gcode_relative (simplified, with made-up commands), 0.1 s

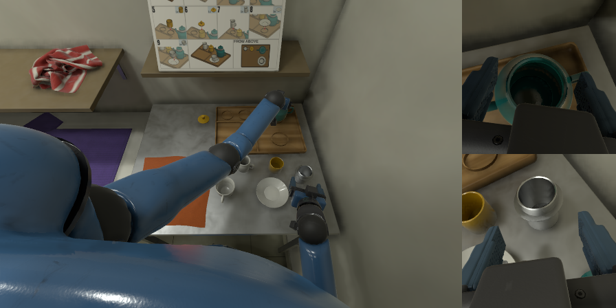R 452 -144 88, 84 1 -54, 1 -100 0, 82. L 833 30 108, 76 -8 -65, -10 -99 0, 86. Base. Head 19 57. Camera 96 23 738, 51 18 -84, 32 -95 0

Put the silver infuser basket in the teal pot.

T2 G91 G1 X-3.9 Y0.8 Z3.1 A0.0 B0.0 C-0.3 S85.6
